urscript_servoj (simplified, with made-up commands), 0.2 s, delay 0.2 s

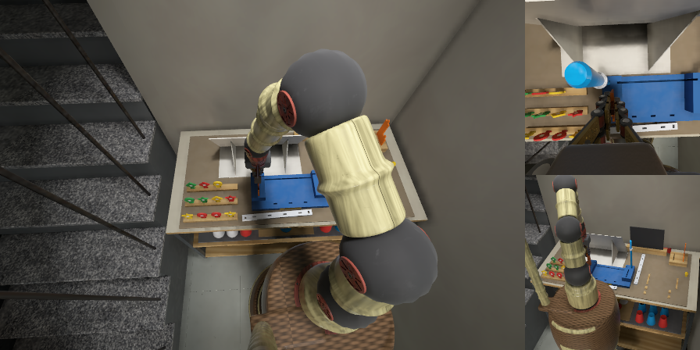R joints -18 10 41 104 -19 14 40, 519 136 188, 21 -1 -98, -8 -100 0, 5. Torso joints 322. Base. Camera 42 185 1035, 48 -7 -88, -14 -99 0
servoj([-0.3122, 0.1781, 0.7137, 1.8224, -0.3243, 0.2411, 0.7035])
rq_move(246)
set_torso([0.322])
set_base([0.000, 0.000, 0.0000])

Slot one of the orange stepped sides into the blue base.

servoj([-0.3123, 0.1886, 0.7345, 1.8082, -0.3499, 0.2231, 0.7299])
rq_move(255)
